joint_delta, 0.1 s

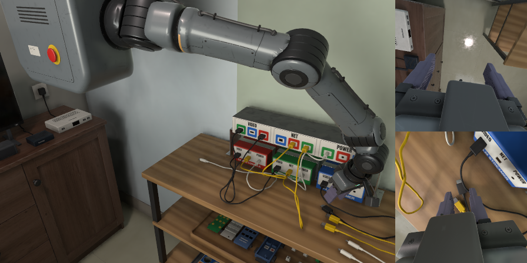R joints 63 74 -118 58 -24 41 34, 361 -637 72, 21 35 -91, 85 -53 0, 32. L joints 130 72 -128 128 -84 10 142, 360 370 359, 0 0 -100, 0 -100 0, 94. Torso joints 560. Base. Camera -471 -782 704, 69 55 -46, 60 -80 -5

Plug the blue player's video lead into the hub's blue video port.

R501503501505499494502500 B500500500
